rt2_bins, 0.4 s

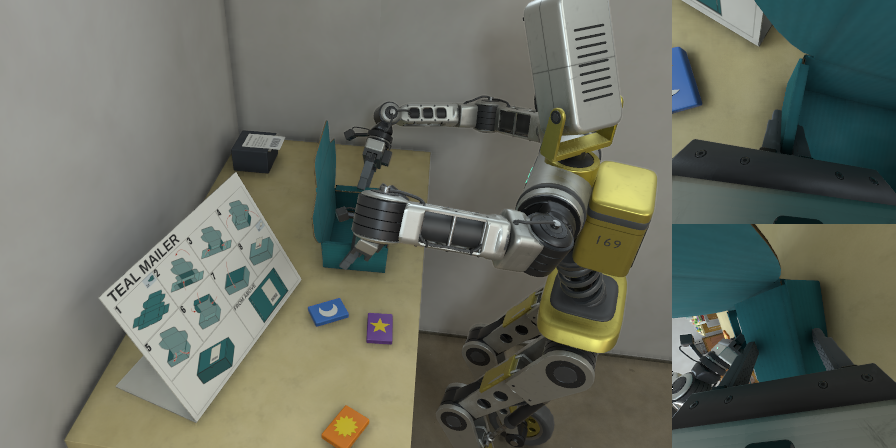R 519 -66 86, -1 73 -68, 22 -66 -72, 76. L 465 151 24, 45 16 -88, 32 -95 0, 9. Base. Camera 23 1106 960, 35 -71 -62, -90 -44 0

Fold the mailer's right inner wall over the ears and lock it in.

0 128 137 118 69 94 125 79 128 128 128 128 128 128 239 128 128 128
